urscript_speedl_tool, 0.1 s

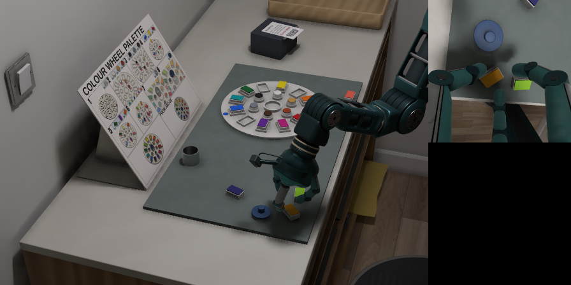R 141 1063 1256, -13 96 25, 54 -14 83, 42, tips 0 -30 153, 25 15 152, -25 15 152. Base. Camera 1121, -1 58 81, 100 3 0

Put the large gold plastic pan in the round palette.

speedl(in_tool([-0.012, 0.013, 0.050, -0.03, -0.01, 0.11]), a=5)
rq_move(182)
set_thumb([0.000, 0.000, 0.000])
set_index([0.000, 0.000, 0.000])
set_middle([0.000, 0.000, 0.000])
set_base([0.000, 0.000, 0.00])
